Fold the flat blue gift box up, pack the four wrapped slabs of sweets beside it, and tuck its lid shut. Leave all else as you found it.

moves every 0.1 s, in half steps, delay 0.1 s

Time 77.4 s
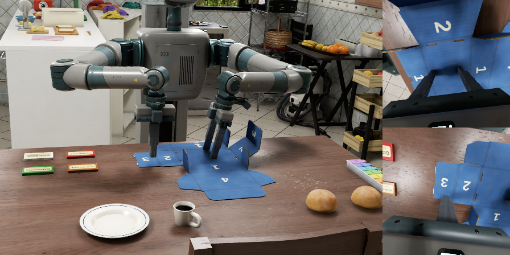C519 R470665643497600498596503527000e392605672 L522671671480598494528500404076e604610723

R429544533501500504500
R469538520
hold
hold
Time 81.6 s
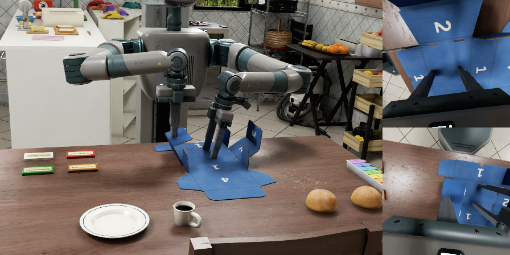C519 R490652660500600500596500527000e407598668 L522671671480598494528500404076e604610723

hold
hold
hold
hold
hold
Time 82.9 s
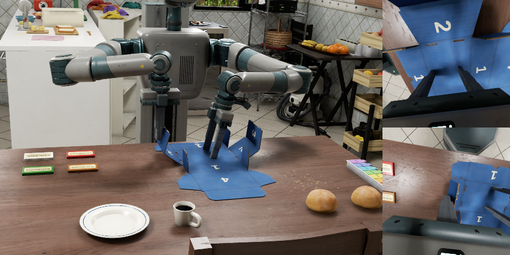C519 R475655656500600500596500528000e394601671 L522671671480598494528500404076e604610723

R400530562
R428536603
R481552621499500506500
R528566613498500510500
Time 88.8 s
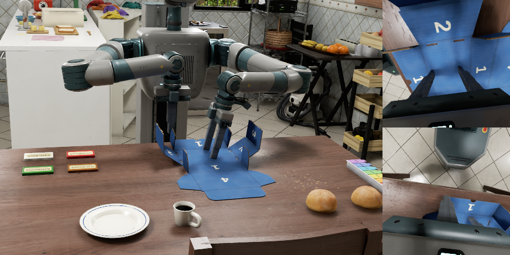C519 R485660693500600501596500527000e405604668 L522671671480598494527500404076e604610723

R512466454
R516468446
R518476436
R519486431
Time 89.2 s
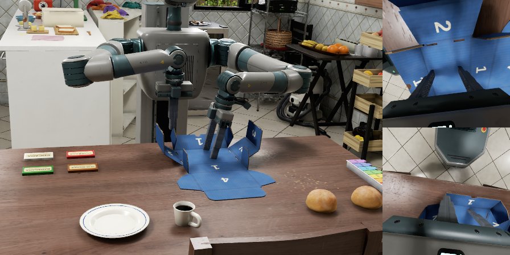C519 R487655687500600501596500527000e406601668 L522671671480598494528500404076e604610723

R518498428
R518506430
R517516434
R515522442
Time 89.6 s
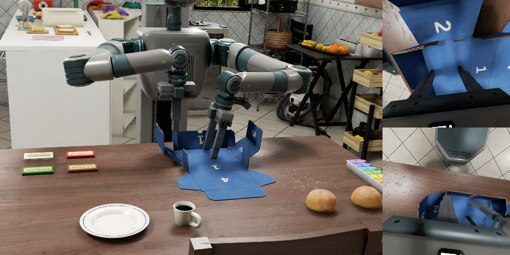C519 R490653677500600501596500527000e407600668 L522671671480598494528500404076e604610723

R511520459
hold
hold
hold
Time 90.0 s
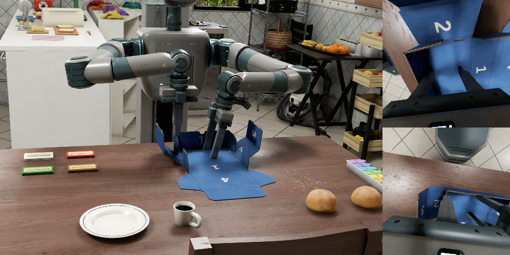C519 R492655671500600501596500527000e408601668 L522671671480598494528500404076e604610723

hold
hold
R500492502e500488500 Le502518502
R499480504
R499468504498498500500
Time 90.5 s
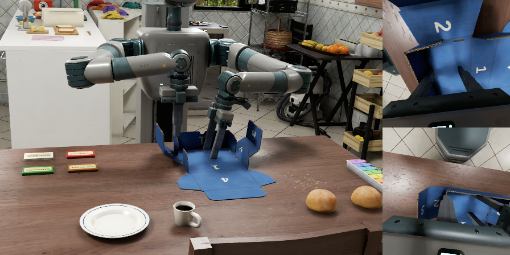C519 R492655671500600501596500527000e408601667 L522671671480598494528500404076e604610723

R500462498498492500500
R506466471500472500500
R516474438500450500500
R526478403500426500500
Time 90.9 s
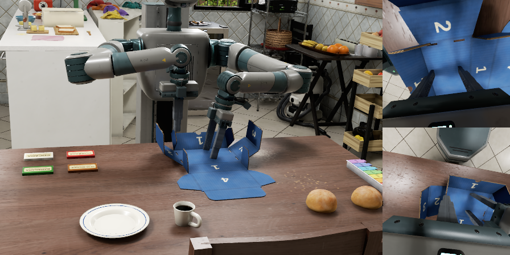C519 R492650670500600500595500531000e408597668 L522671671480598494528500404076e604610723

R530480382500410500500
R535486370500398500500
R536492367498394500500
R536500367498392500500e568494497
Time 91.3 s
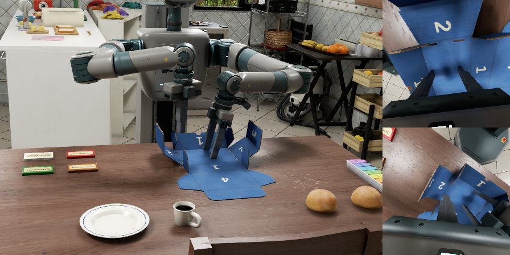C519 R496647654500600501573499569000e414597667 L522671671480598494528500404076e604610723

R535508370498392500500e572494499
R536520375496392499500e578496501
R533544387496394499500
R527568404496400499500
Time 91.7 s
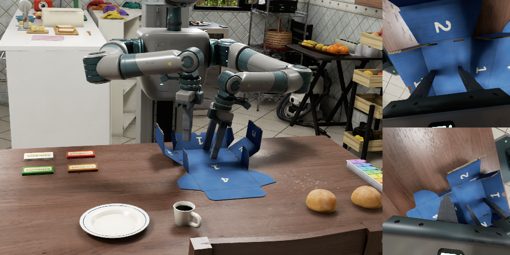C519 R502647634500600502523499597000e425596666 L522671671480598494528500404076e604610723

R517592442498424500500
R505600479498450500500
R496580507498474500500
R493546521
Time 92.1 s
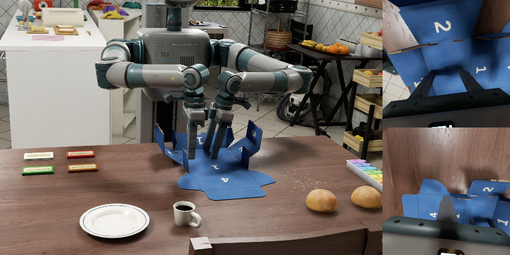C519 R505659622500600501478499597000e434601667 L522671670480598494528500404076e604610723

R493514523
R493496521
R496486520
R493480521
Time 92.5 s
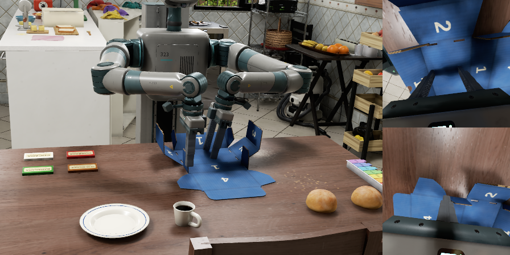C519 R504664625500600500473500596000e430605666 L522671670480598494528500404076e605610723

R492476525
R492472527502500500500e488484499
R491470531e488482499
R490468537502500500500e482480500
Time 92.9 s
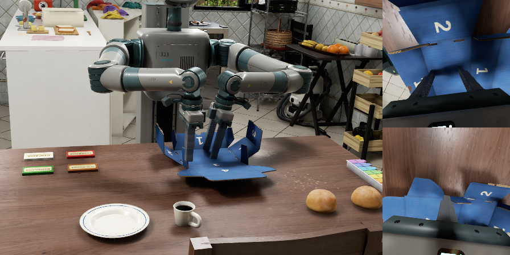C519 R503660628500600499473501596000e427603666 L522671671480598494527500404076e605610723

R489468543496500499500
R487468550490500498500
R488474555482500496500
R487480557475500492500
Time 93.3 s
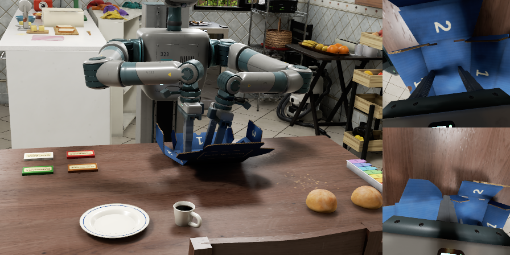C519 R502656633501600496473504596000e423600666 L522671671480598494527500404076e605610723

R489488559469500491500
R489496559469500491500
R491502557471500492500
R492508556475500490500
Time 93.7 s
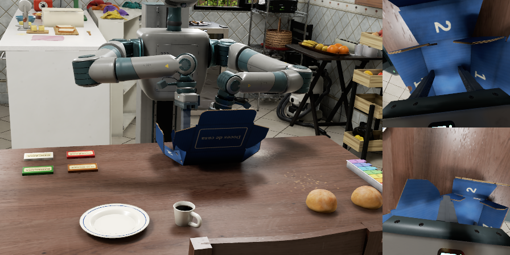C519 R500653642505598480473520594000e413599667 L522671671480598494527500404076e605610723

R491512551477500491500
R492516545481500494500
R492522535
R495530523494500499500
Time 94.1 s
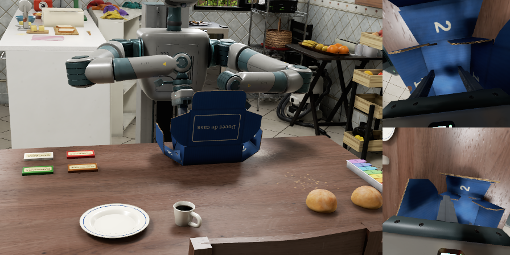C519 R499654650510594466475535590000e408601668 L522671671480598494527500404076e604610723

R497536516
R498538510 L500528502
R498538508 L500514502
L499494504
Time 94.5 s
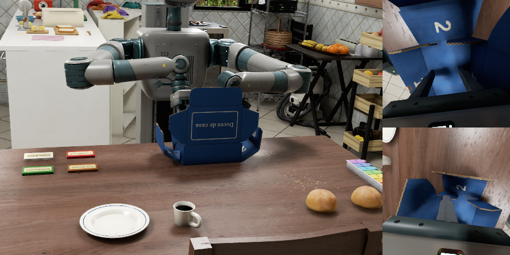C519 R498656653511592462475539589000e407602668 L522671671480598494527500404076e604610723

L502468509498500498500
L505436513497498495500
L509392523492496492500
L512366529490494490500
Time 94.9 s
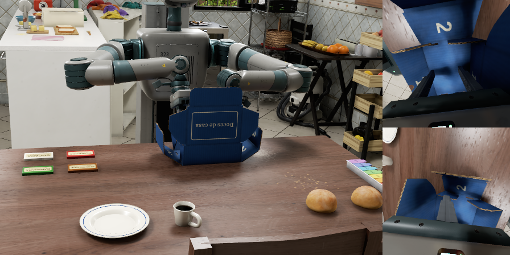C519 R498656653511591461476541588000e407602668 L522668671481598494528499404076e605608723

L515358532488494487500
L514372528490494488500e500406508
L510414521
L506454511
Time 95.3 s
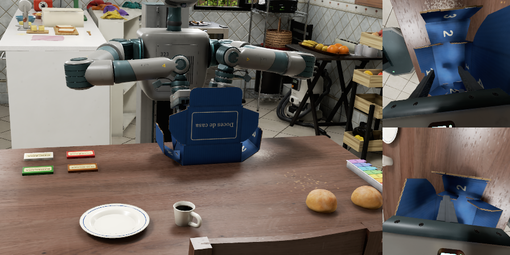C519 R498656653511591461476541588000e407602668 L524647676487598487530491405076e606594725

L503484505
hold
hold
hold
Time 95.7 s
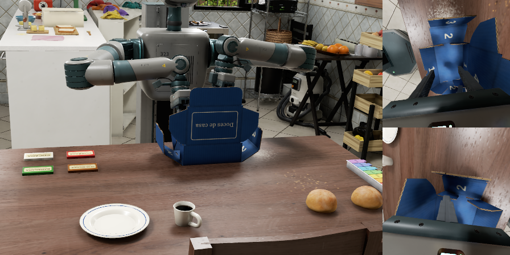C519 R498656653511591461476541588000e407602668 L525642677489598486531490406076e606589726

hold
hold
hold
L498502498
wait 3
L503500505498500498540
L515498526490496492540
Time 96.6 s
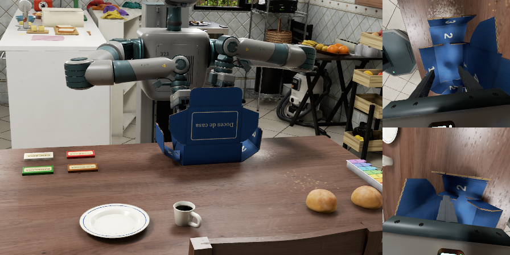C519 R498656653511591460476541588000e407602668 L525642677489598486531490405076e606590725

L533498552481492484540
L551500583471488475516
L562508598464486469500
L557534584467488474500
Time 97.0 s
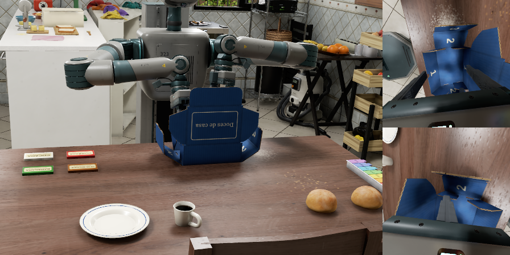C519 R498656653511591461476541588000e407602668 L529642683497597478533480408128e609587729

L545564557476492480500
L531586527486496489500
L521590505
L516566481504500499500
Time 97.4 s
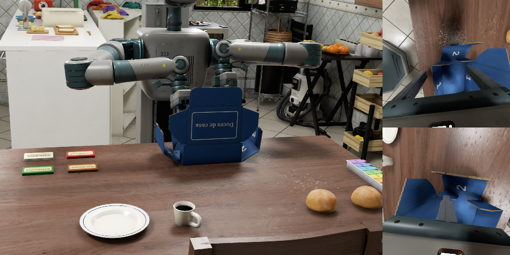C519 R498656653511591460476541588000e407602668 L537649694510592462534461414128e614588732

L516536465516500503500
L515512450521500507500
L516502448525500508500
L513498450523500507500
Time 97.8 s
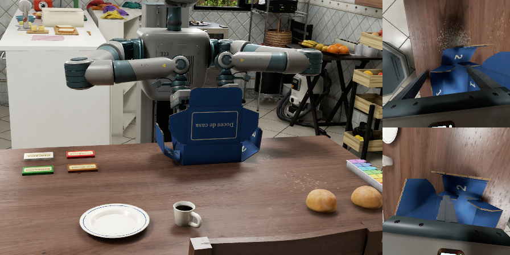C519 R498656653511591461476541588000e407602668 L540657690509594467535466413128e615594733

L512500454519500506500
L510514465
L504528480506500501500e497512495
L501538494
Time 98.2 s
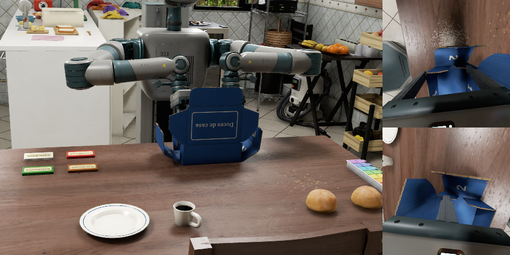C519 R498656653511591460476541588000e407602668 L541658683506598479536478409128e615595732

L500540500
L500536500
hold
hold
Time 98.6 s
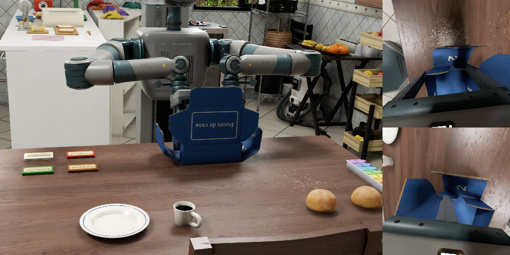C519 R498656653511591460476541588000e407602668 L542660682507597476536476410128e615596732

hold
hold
hold
L503524495514500503472
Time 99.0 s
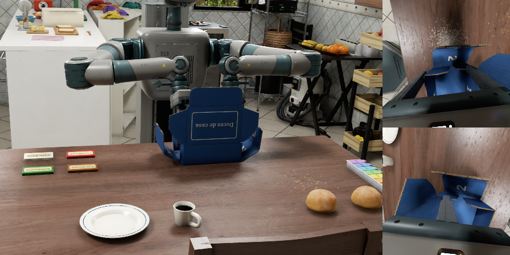C519 R498656653511591460476541588000e407603668 L542661682507596474536473411128e615596732

L506522489
L506522489
R499534506
R497522503
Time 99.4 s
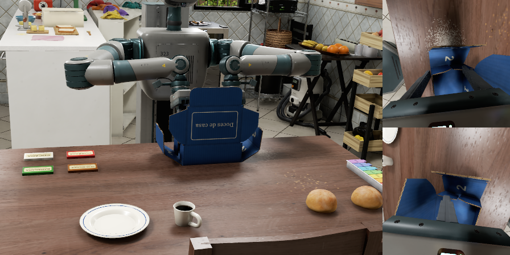C519 R498656653511591460476541588000e407602668 L543660679508596473536472411102e614596732

R497506503
R498490502
R496470501
R494434509e500452502
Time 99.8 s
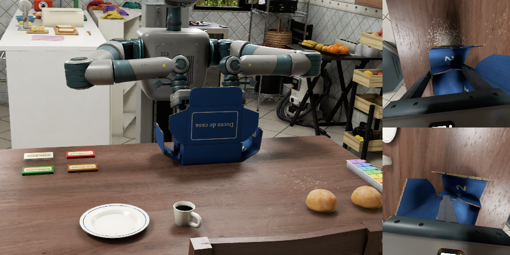C519 R498656653511592462475539589000e407602668 L543660679508596473536473411102e614596732

R487398520504504499500
R461386528513516488500
R428392529526532473500
R387422518542552456500
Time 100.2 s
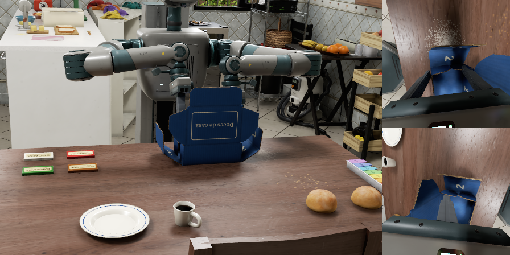C519 R496643656511593465477537590000e406594668 L543660679508596474536473411102e614596732

R359452506555566445500
R352494486565578439500
R358528467567582439500
R379566453565580445500e336580601
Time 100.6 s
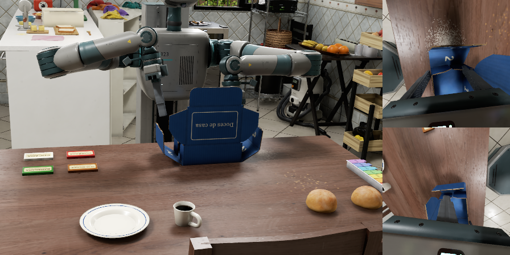C519 R477634657528595483514513598000e379597677 L543660679508596474536473411102e615596732

R405592446557572453500e371570592
R444610457539550470500e420560564
R479614473522530482500
R501584488
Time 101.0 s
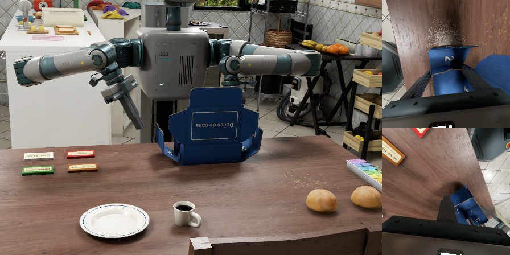C519 R460646650549587498549474583000e356609692 L543660679508596474536473411102e615596732

R505550495
hold
R502506500
hold
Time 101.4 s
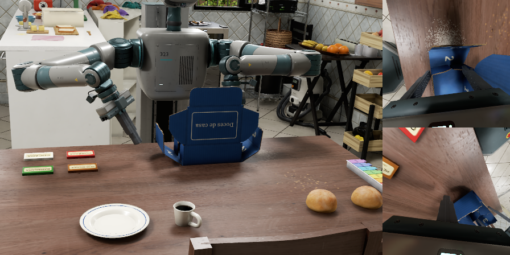C519 R460656648552585498553469579000e354614694 L543660679508596474536473411102e614596732

hold
hold
hold
R504500501
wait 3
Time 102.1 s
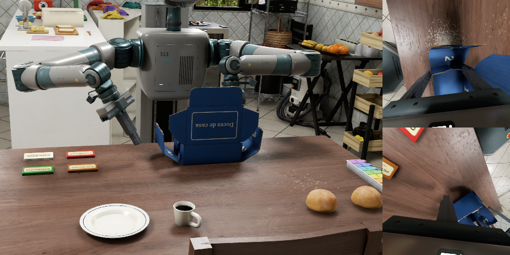C519 R460656649552585498553469579000e354614694 L543660679508596474536473411102e614596732

hold
R502498500500500502540
R502498500500500502540
R502500500500500500540
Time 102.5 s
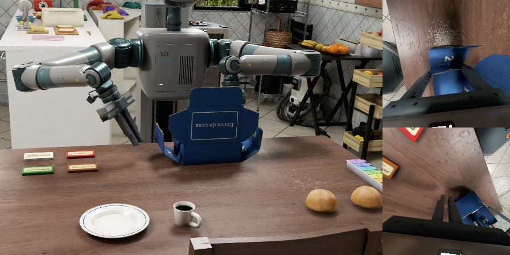C519 R460656649552585498553470579028e354614693 L543660679508596474536473411102e614596732

R502500500500500500525
hold
hold
R516498503
R543498511
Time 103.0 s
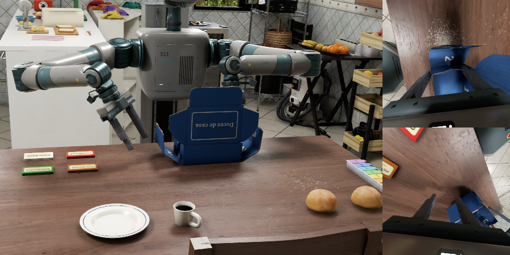C519 R460656649552586498553470579065e354614693 L543660679508596474536473411102e614596732

R567496519
R585496525
R587494525
R587494525
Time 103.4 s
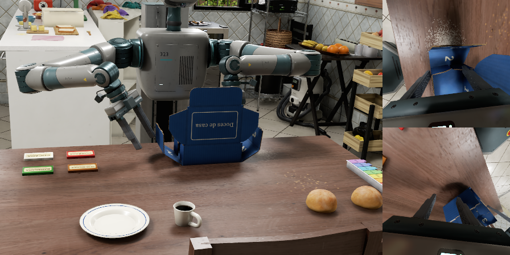C519 R468656651552586498553470579065e359614689 L543660679508596474536473411102e614596732

R583494522502500502500
R579492522505498505500
R575492521505498507500
R569492519504498509500
